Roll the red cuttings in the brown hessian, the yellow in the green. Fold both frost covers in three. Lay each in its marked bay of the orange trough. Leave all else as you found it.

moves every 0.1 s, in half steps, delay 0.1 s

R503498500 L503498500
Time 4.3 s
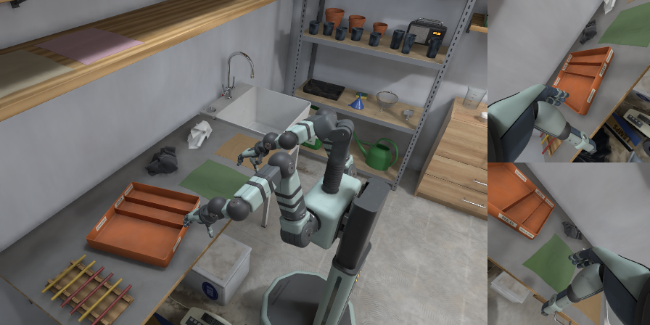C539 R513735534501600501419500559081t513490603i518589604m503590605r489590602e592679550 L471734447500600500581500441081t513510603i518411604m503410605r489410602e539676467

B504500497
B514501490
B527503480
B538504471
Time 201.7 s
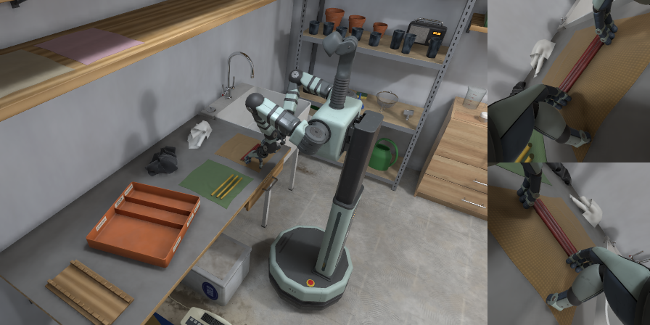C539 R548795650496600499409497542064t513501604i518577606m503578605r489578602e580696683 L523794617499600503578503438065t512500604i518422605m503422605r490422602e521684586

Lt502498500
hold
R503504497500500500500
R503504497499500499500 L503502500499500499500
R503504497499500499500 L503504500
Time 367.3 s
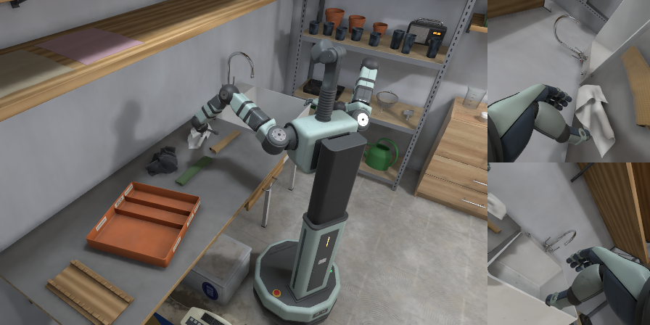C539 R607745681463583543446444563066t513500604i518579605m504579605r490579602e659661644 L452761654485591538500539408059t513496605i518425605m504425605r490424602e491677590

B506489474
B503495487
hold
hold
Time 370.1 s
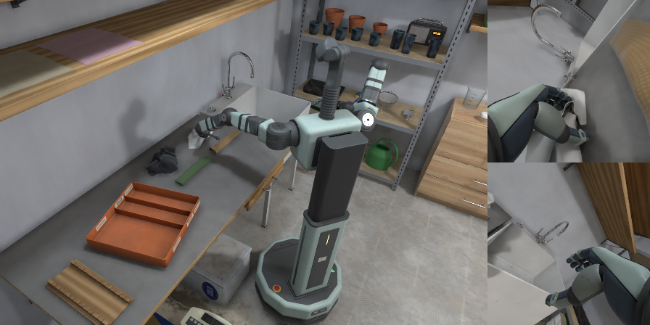C539 R618745683466583545450444566066t513500604i518579605m504579605r490579602e670661643 L452789681488591540494539408060t512498604i518425605m504425605r490424602e492714604

hold
L503504500t501497500i500501500m500502500r500502500
L508502503t501495501m500501500r500504500
L514502503t501486500i500506500m500503500r500506500
L518502505501502501500t502475498i500513499m500507499
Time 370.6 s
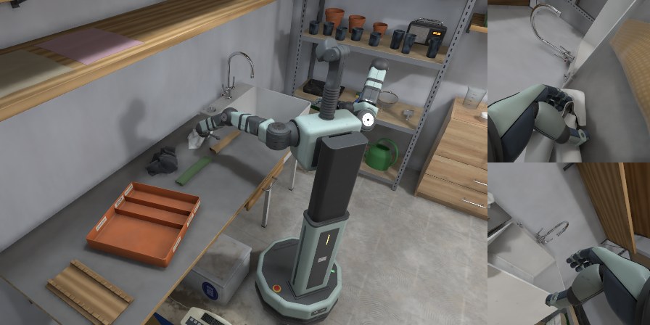C539 R618745683466583545450444566066t513500604i518579605m504579605r490579602e670661643 L452789682488591539494539408057t511496604i518426605m504426605r490427602e492714604

L518500505t504464492i499520498m500511499r500504500
Lt500506500i500498500m500501500r500499500
L506494497500500500500
hold
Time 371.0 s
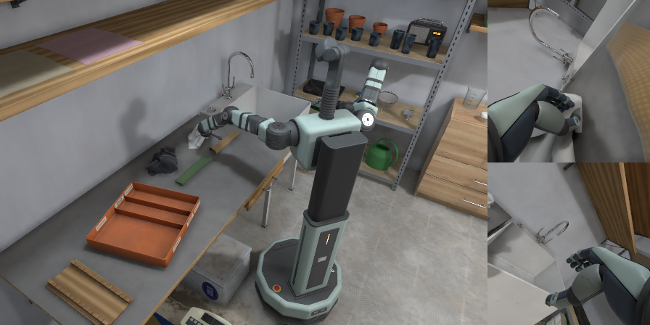C539 R618745684466583545450444566066t513500604i518579605m504579605r490579602e670661643 L455789683488591540493539408028t514476603i517437605m504433605r490430602e493712606

hold
Li500499500
hold
hold
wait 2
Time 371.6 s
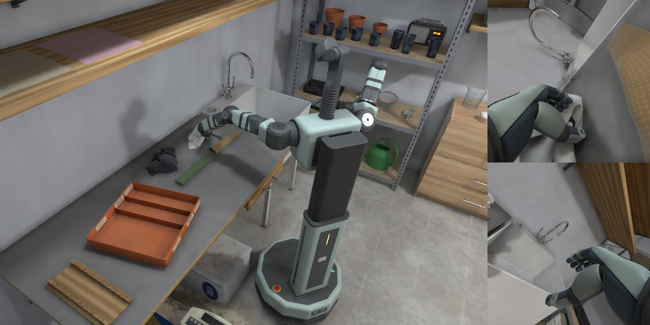C539 R618745683466583545450444566066t513500604i518579605m504579605r490579602e670661643 L455789683488591540493539408050t512492604i518429605m504430605r490429602e493712606

L501500499
L501504499
L500504500
hold
hold
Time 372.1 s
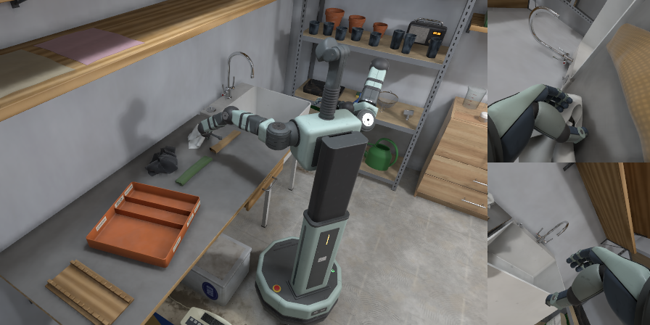C539 R618745683466583545450444566066t513500604i518579605m504579605r490579602e670661643 L455789683488591540493539408050t512492604i518429605m504430605r490429602e493713606

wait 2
Lt500497500i500502500m500502500r500502500
L501504499t500495500m500501500r500505500
Lt501487500i500506500m500503500r500506500
Lt501479497i500510499m500505499
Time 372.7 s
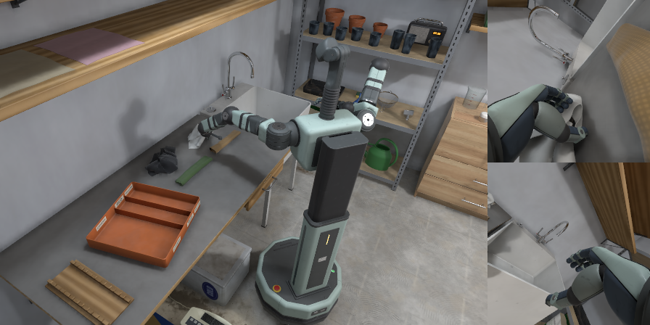C539 R618745683466583545450444566066t513500604i518579605m504579605r490579602e670661643 L455789683488591539493539408047t512490604i518431605m504431605r490432602e493713606

Lt502479496i500512498m500507499r500504500
Lt500505500i500499500m500502500r500499500
L501498496t499513502m500499501r500499500
L501500499
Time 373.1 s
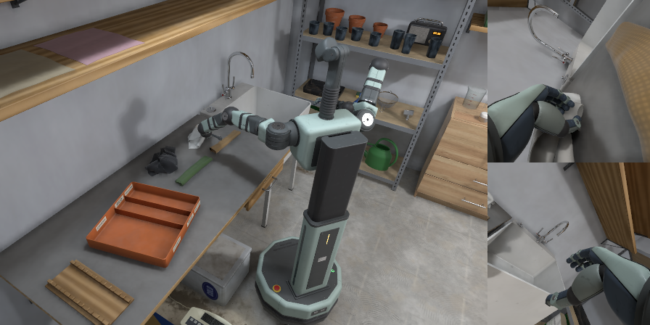C539 R618745684466583545450444566066t513500604i518579605m504579605r490579602e670661643 L455790683488591539493539408027t514477603i518439605m504436604r490435602e493713606

hold
L501504499
Lt500501501i500502500m500502500r500502500
L500506497t500497500m500501500r500505500
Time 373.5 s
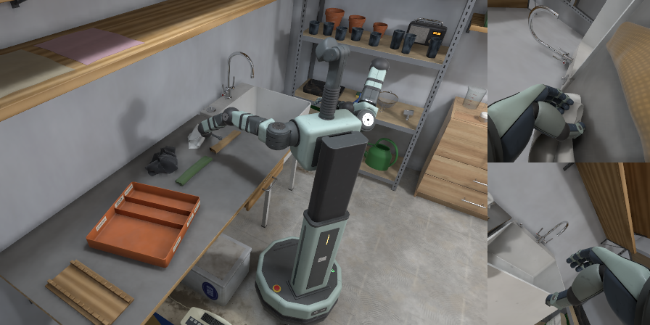C539 R618745683466583545451444566066t513500604i518579605m504579605r490579602e670661643 L455790684488591540493539408037t513484604i518434605m504434605r490434602e493714606

Lt501491499i500505500m500503500r500505500
Lt502479495i500512498m500506499r500504500
Lt503469488i500518495m500510497r500503500
Lt502477491i500514496m500509497r500504500
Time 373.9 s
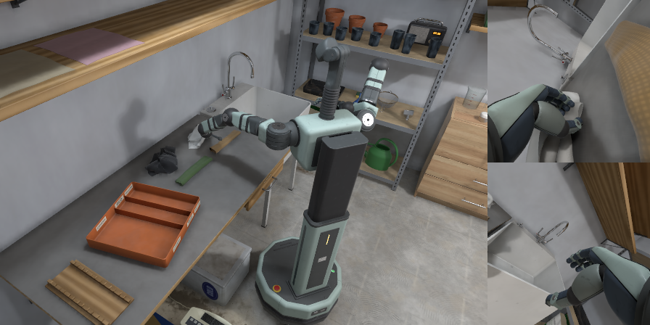C539 R618745683466583545450444566066t513500604i518579605m504579605r490579602e670661643 L455791683488591539493539408017t514471602i518443604m504439605r490439602e493715606

Lt500494498i500505499m500505499r500506500
L503498497t499510506i500497502m500500502r500506500
L501502499t498514506i500495502r500505500
L500504500t499512505i500496502r500504500
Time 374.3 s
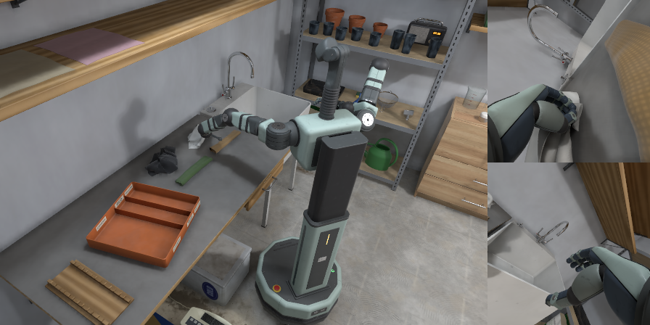C539 R618745683466583545450444566066t513500604i518579605m504579605r490579602e670661643 L455791684488591540493539408003t514462600i518449603m504445604r490446602e493715606

L501502501r500503500
L501504499
L501504499t499504501
hold
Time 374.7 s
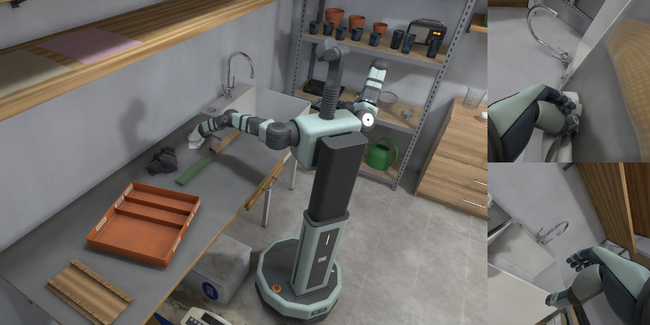C539 R618745683466583545450444566066t513500604i518579605m504579605r490579602e670661643 L455792684488591540493539408011t513469602i518445605m504444605r490449602e493716605

Lt499505502i500499500
Lt500506502m500499500r500498500
L500506497t499508502i500497500m500498500r500495500
L500506497t499510501r500493500
Lt499511502
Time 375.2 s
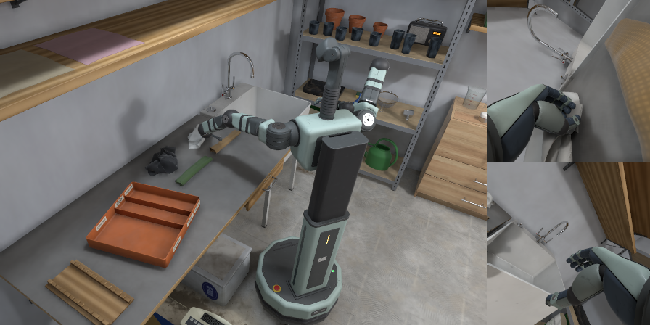C539 R618745683466583545450444566066t513500604i518579605m504579605r490579602e670661643 L455791684487591540493539408015t513471603i518443605m504443605r490445602e493717605

Lt499512502i500499500m500499500
L500506494t500507502i500501500m500501500r500501500
Lt500502501r500504500
Lt501494499i500505499m500502500
Lt501488497i499509498m500504499r500503500
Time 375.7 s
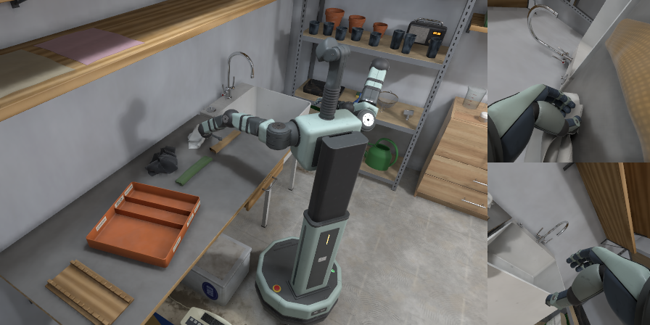C539 R618745683466583545450444566066t513500604i518579605m504579605r490579602e670661643 L455791684487591540493539408015t513471603i518443605m504443605r490445602e493717605

Lt502483493i499512496m500506498r500502500
Lt503478489i499515495m500509497r500503500
Lt502485493i500510497r500503500
L503498497t501493497i500507498m500503499r500503500
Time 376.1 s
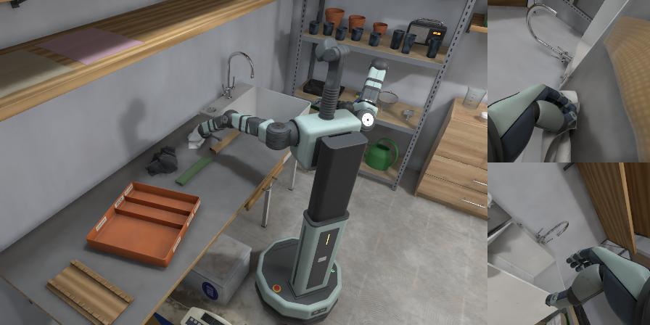C539 R618745684466583545450444566066t513500604i518579605m504579605r490579602e670661643 L454793684488591539493539408000t514458598i517452603m504449603r490447602e493717605

L501500499t501499500i500506498m500500501r500503500
L501502499t500502502i500504499r500504500
Lt500505503i500502500m500498502
L501502499t500506503i500501500
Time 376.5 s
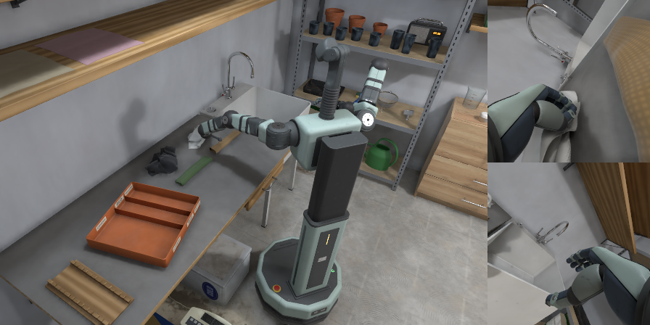C539 R618745683466583545450444566066t513500604i518579605m504579605r490579602e670661643 L455793684488591540493539408000t513459600i517452604m504452603r490451602e493718605

Lt500506503r500502500
Lt500507503i500499501
L500506497m500499501
Lt500507503
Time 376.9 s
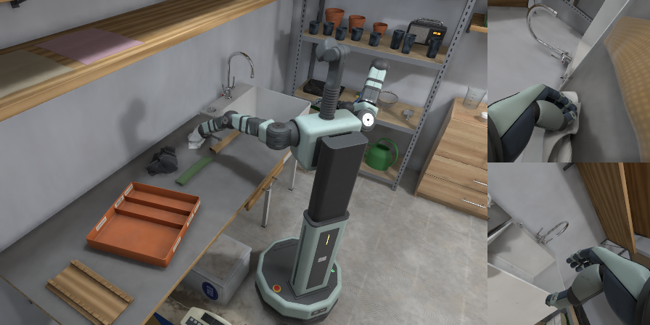C539 R618745683466583545451444566066t513500604i518579605m504579605r490579602e670661643 L455792685488591540493539408000t513461601i517451604m504451604r490453603e493718605

L501506496t499507503r500501500
hold
Lt499508503r500502499
Lr500500499
Lt499508503i500501500m500501501r500498500
Lt500505502m499500500r499500500
Lt500499500i500504498m500502499r500502500
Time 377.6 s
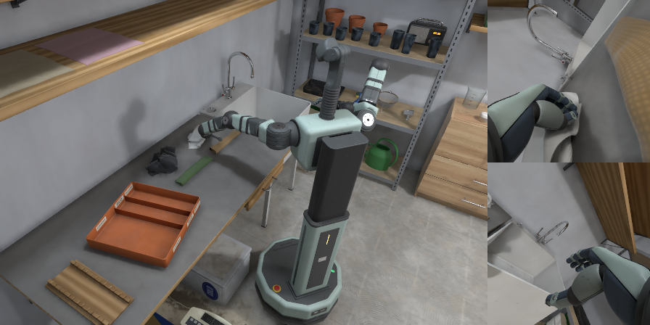C539 R618745683466583545450444566066t513500604i518579605m504579605r490579602e670661643 L455792685488591540493540408000t513461602i517451605m503451605r490453602e493718605

L500506494t501496499i500507498m500503499r500503500
Lt501493497i500508497m501504498
Lt502484491i499513495m500506497
Lt504476484i499518491m500508496
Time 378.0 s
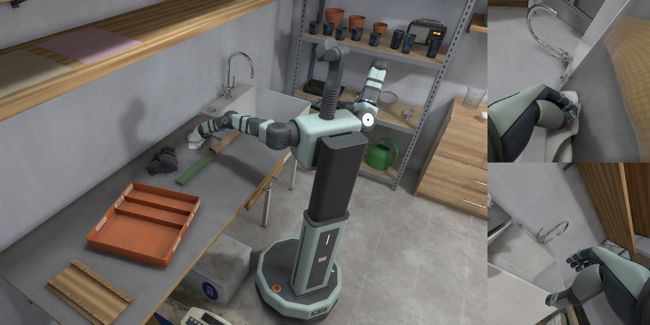C539 R618745683466583545450444566066t513500604i518579605m504579605r490579602e670661643 L455792685488591540493539408000t513459601i518453604m504454604r490455602e493718605

L501504496r500501500
Lt505479486
Lr500501500
L500498497500500500500t501509505i501500501m501500502r500504500
Lt501507505i501502501m501501502r500506500
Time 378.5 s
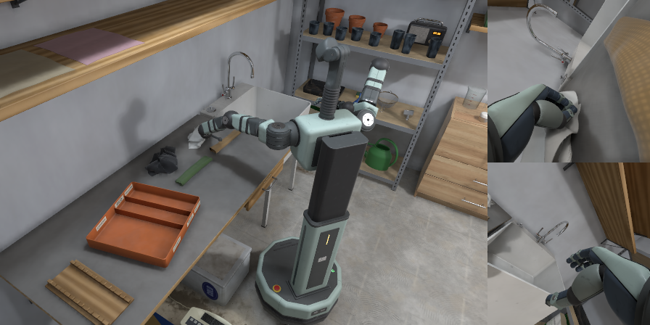C539 R618745683466583545450444566066t513500604i518579605m504579605r490579602e670661643 L455792685488591540493539408000t511455599i517454604m502455603r490456603e493718605

Lm501502502
Lt501502503i500506500m500504501r500504499
Lt501500502i500507499m500505500
Li500508498m500506499
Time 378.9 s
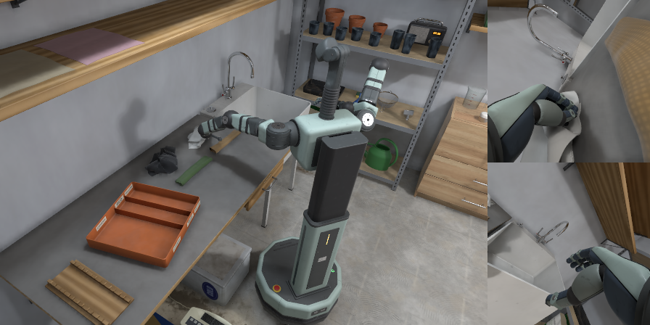C539 R618745683466583545450444566066t513500604i518579605m504579605r490579602e670661643 L455792685488591540493540409000t512459604i518453607m503456606r489460603e493718605

Lt501494498i499510497
Lt503480491i497518493m501509496
Lt506468481i496524488m502513493
Lt507465478i496525487m502514492
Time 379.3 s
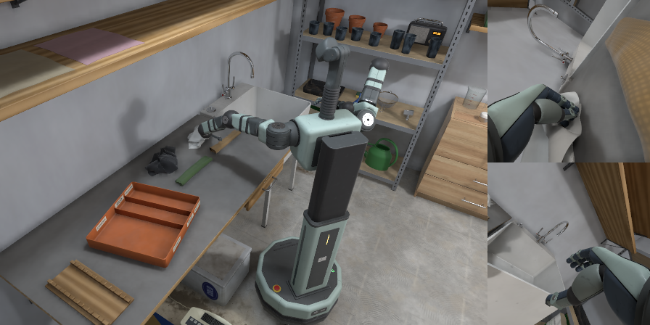C539 R618745683466583545450444566066t513500604i518579605m504579605r490579602e670661643 L455792685488591540493540409000t512458604i519456606m503458607r489461602e493718605

Lt507467478
L501504496t507471480
hold
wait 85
L502500493
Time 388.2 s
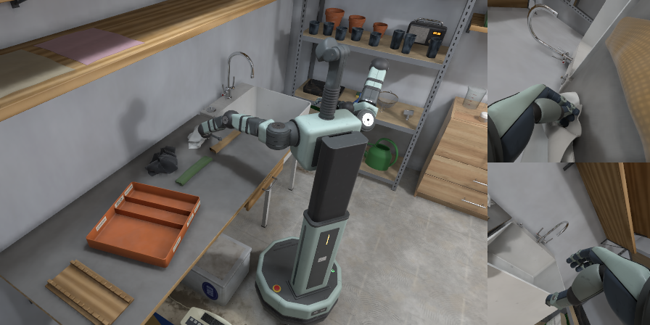C539 R618745683466583545450444566066t513500604i518579605m504579605r490579602e670661643 L455792685487591540493540409000t511451601i518460605m503460606r489461602e493718605

L503494492
L503484492
L503476492
L504472490
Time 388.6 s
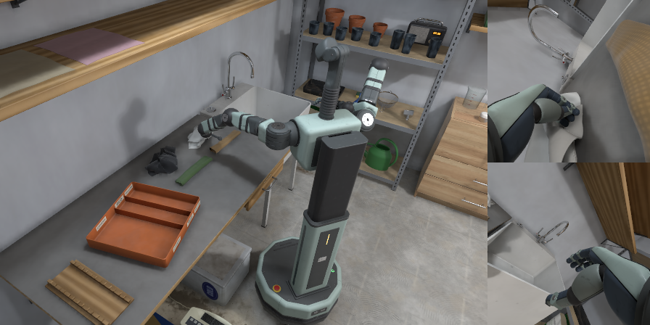C539 R618745683466583545450444566066t513500604i518579605m504579605r490579602e670661643 L455789684488591540493539408000t511451601i518460605m503461606r489461602e493713606

L504474490
L503478492
L503484494
hold
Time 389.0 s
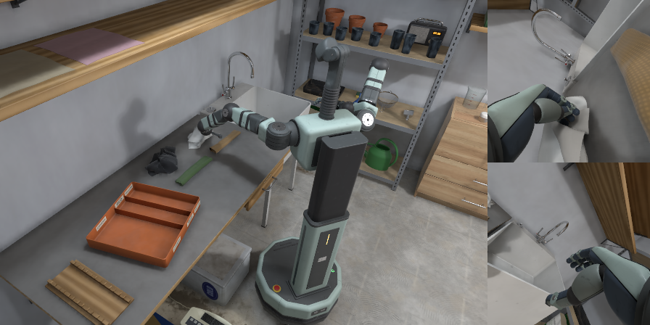C539 R618745683466583545450444566066t513500604i518579605m504579605r490579602e670661643 L455786682488591540493539408000t511451601i518460605m503461606r489461602e493709606

hold
hold
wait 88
L500494497t507475483i497520489m502511493
L500492497500498500500t505484491i498514493m501508495r500499500
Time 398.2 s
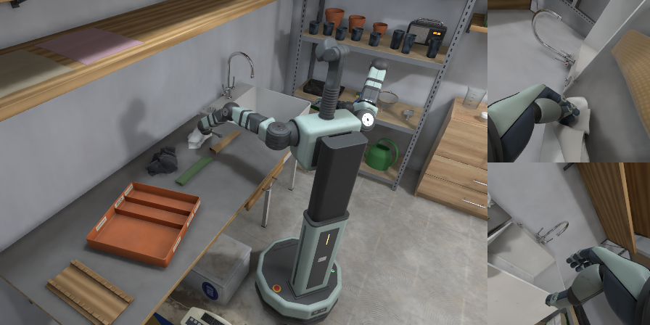C539 R618745683466583545450444566066t513500604i518579605m504579605r490579602e670661643 L455785682488591540493539408000t511451601i518461604m503461606r489461602e493708606

L501488499497496500500t502504500i499502498m500499498r500495500
L501486499497496500500t501510503i499500500m500499500r500497500
L503484497497496500500t500513503i500497500m499495500r500495500
L503486497496494499500i500497501m500497501r500498500
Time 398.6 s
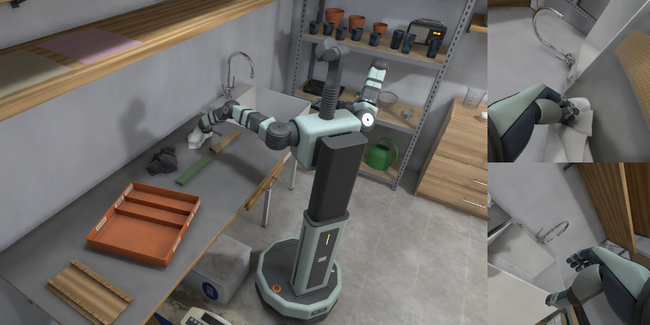C539 R618745683466583545450444566066t513500604i518579605m504579605r490579602e670661643 L455783682487591539495538408000t512453601i518459605m503460605r489458602e494705607

L501486499496494499500t501515503i500494500m500494500r500495500
L501488499494494497500t501512504i500496501m500497501r500499500
L501490499494492497500t501515504i500493501m500494501r500496500
L501490499494492497500t501514504i500494502m500495501r500499500
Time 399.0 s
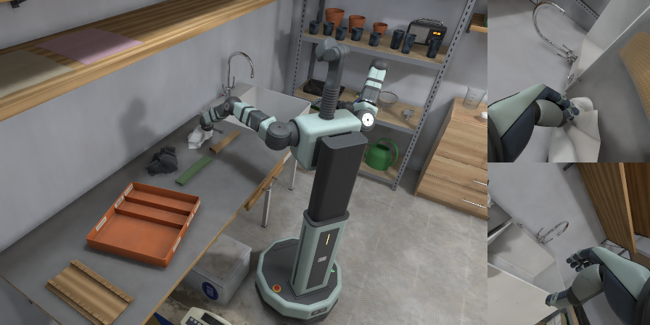C539 R618745683466583545450444566066t513500604i518579605m504579605r490579602e670661643 L455781682487593535500535406000t512454600i518460603m503458604r489455602e495700608

L501492499494492497500t501517504i500491502m500492501r500495500
L501494499494490497500t501514505i500493502m500495502r500499500
L500496500494490497500t501517505i500490502m500492502r500496500
L500496500492490497500t501515505i500491502m500494502r500499500
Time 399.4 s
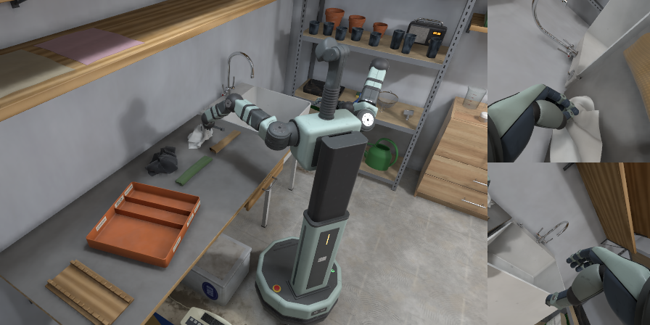C539 R618745683466583545450444566066t513500604i518579605m504579605r490579602e670661643 L455779682487595529508531405000t512455599i518460603m503457603r489451602e497696609

L499498501490488496500t500519504i501487503m500491502r500496500
L499498504490486496500t500517505i501490504m500494503r501500500
L499500504490486496500t500521505i501487505m500491503r500497500
L499498504490486496500t499518505i502489505m500493503r500499500
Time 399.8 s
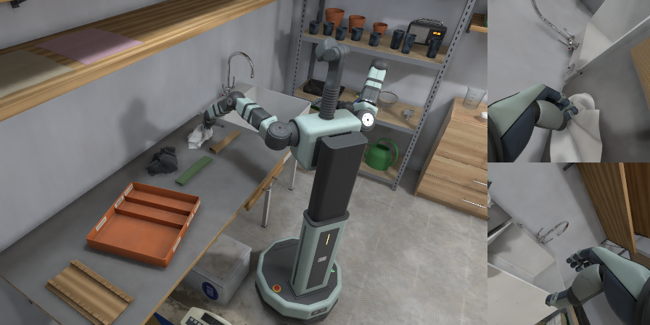C539 R618745683466583545450444566066t513500604i518579605m504579605r490579602e670661643 L455780683488597523517524404000t511456598i518459602m503455603r489449602e499695611

L496498504489484494500t500517503i502489502m500492501r500496500
L494500506489484494500t500504501i500498500m500498500r500499500
L494502506489484494500t501504501i499496499m500496500r500497500
L496500507489484494500t501502501i499499499m500499500
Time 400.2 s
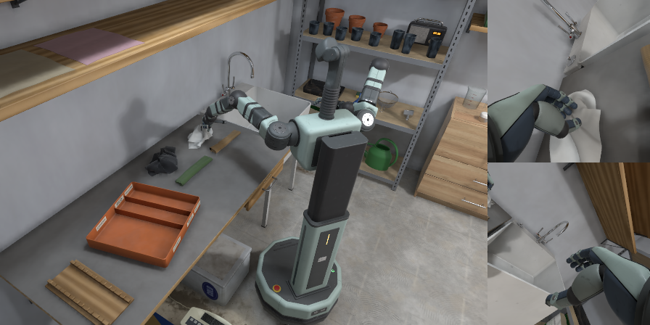C539 R618745683466583545450444566066t513500604i518579605m504579605r490579602e670661643 L454780684491599513529516405017t511475603i520446607m503446605r490446602e501695612

L496500507489482494500t501505501i499496500m500495500r500495500
L496504507489484494500t501501501i499499500m500499500r500499500
L497512503493490496500t501503501i499496500m500496500r500496500
L499520499497496497500t501506500i499494499m500494500r500494500
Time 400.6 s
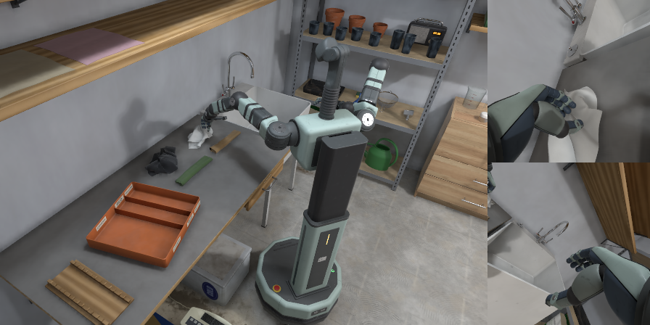C539 R618745683466583545450444566066t513500604i518579605m504579605r490579602e670661643 L453780686495600504541506409023t512479604i518443606m503443606r490443602e502698613

L500530497t500509500i500491500m500490500r500490500
L500534497t500511500i500489500m500489500r500489500
L501532496t500512500i500489500m500489500r500489500
L503524497t500512500i500489500m500489500r500489500
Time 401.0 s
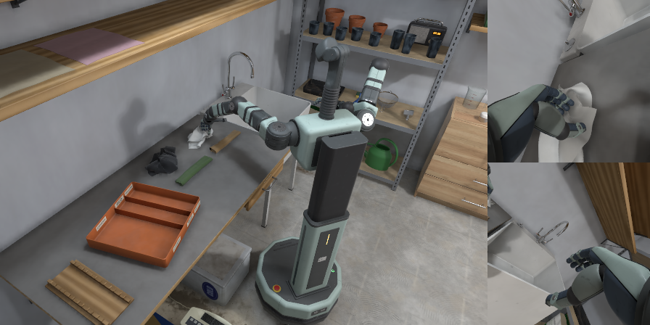C539 R618745683466583545450444566066t513500604i518579605m504579605r490579602e670661643 L452787686496600502543504410040t512486605i518434606m503434606r489434602e502704613

L503512497t500512500i500489500m500488500r500487500
Lm500489499r500488499
Li500495499m501491499r500490499
hold
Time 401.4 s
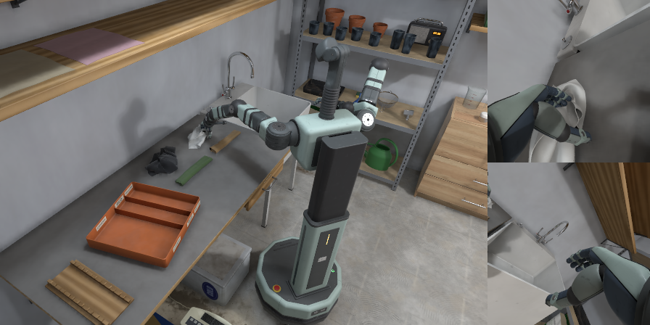C539 R618745683466583545450444566066t513500604i518579605m504579605r490579602e670661643 L453790686496600503543504410067t512500605i518421606m503421605r490419602e502707613

hold
Lr500499500
Lm500501500r500501500
L501500496r500502501
L500502497m500502500r500502501
L501504499m500502501r500502501
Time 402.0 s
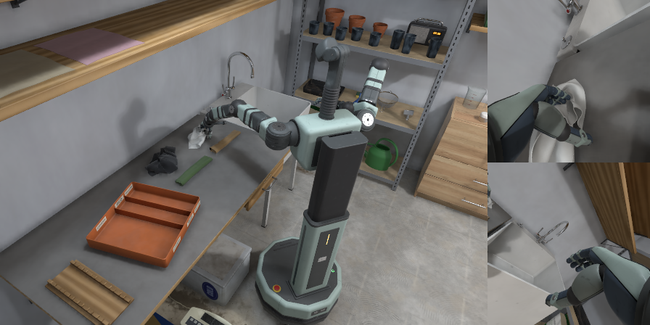C539 R618745683466583545450444566066t513500604i518579605m504579605r490579602e670661643 L453790686496600503543504410072t512502605i518419605m504416605r490415602e502707613

L503506497m500502501r500503500
L501506496m499502501
L501506496
Lm500502500
